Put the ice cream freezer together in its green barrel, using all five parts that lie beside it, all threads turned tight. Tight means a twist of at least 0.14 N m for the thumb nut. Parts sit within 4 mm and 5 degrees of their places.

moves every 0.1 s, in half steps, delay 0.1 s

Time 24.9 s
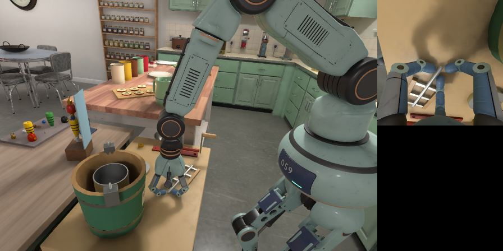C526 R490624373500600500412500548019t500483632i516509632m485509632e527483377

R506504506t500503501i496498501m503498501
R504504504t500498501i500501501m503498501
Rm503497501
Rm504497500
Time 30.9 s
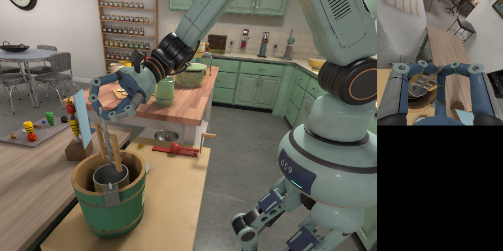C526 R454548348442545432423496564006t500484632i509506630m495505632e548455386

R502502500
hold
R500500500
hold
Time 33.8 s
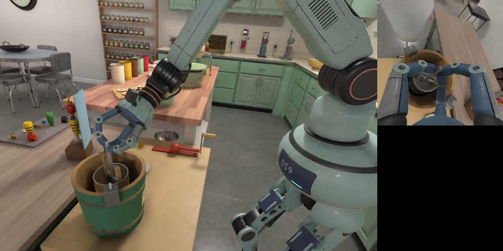C526 R454571349450559437423502564007t500484632i509506629m496505632e539465386

R498528500527502479500
R500516500515500489500
R502506500506500494500i500500501m499496499
Ri501500501
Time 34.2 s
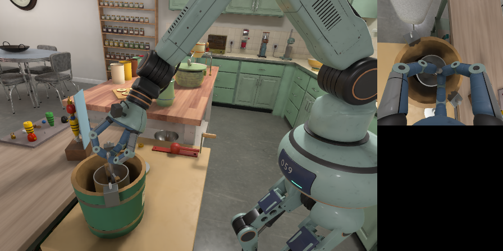C526 R454578350460578451423501564007t500484632i510506630m496505632e538466382

hold
hold
R500500500
hold
R500504500496500504500
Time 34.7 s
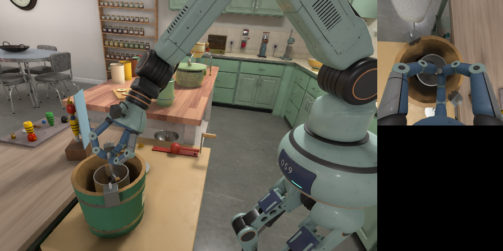C526 R454578350461578452423501564007t500484632i511506631m496506632e538466382

R500506500492500508500
R500508500492500508500
R498508500492500506500
R500510500496500504500
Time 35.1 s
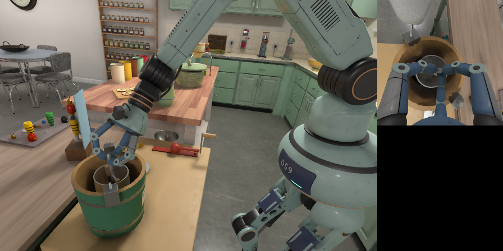C526 R454579349458575448423501564008t500484632i511506631m496506632e537467383

R500510500
R502508500502500498500
R502510500506500494500
R498498500498500502500i499500500m499495499
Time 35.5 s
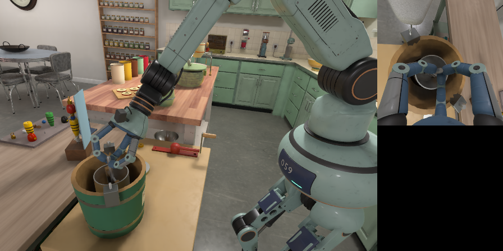C526 R454580349457573447423501564007t500484632i511506631m496505632e536468383

R498496500496500504500
hold
hold
hold
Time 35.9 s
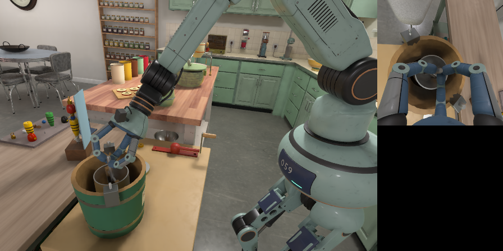C526 R454580349457573447423501564007t500484632i511506631m495505632e536468383

R500500500
R500498500m499496499
R500494500
R498492498
R496492496
R496496496
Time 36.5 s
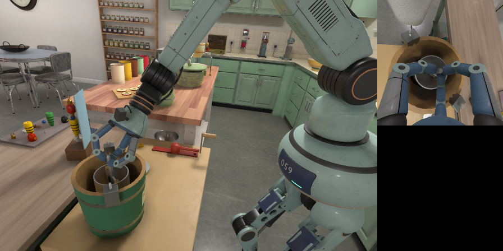C526 R454579349457573447423501564008t500484632i510506631m495505632e537467383

hold
hold
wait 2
R502502500
R502506498
